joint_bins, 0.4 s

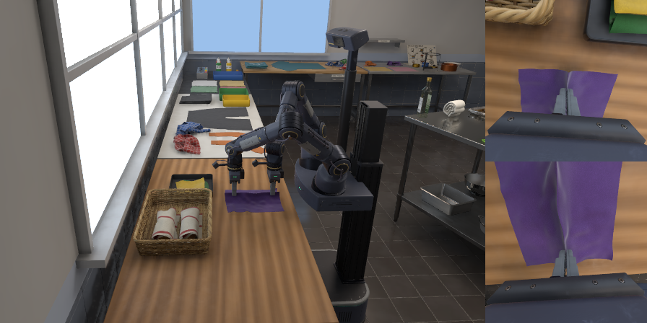R joints -55 56 -4 93 -12 48 63, 331 156 44, 0 0 -100, -1 -100 0, 2. L joints 11 46 27 92 -47 59 39, 511 154 43, 0 0 -100, -1 -100 0, 2. Torso joints 490. Base. Camera 616 1813 905, -8 -92 -39, -100 8 2

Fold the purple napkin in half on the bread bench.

126 115 129 124 130 145 127 12 126 116 133 124 138 142 122 10 128 128 128 128
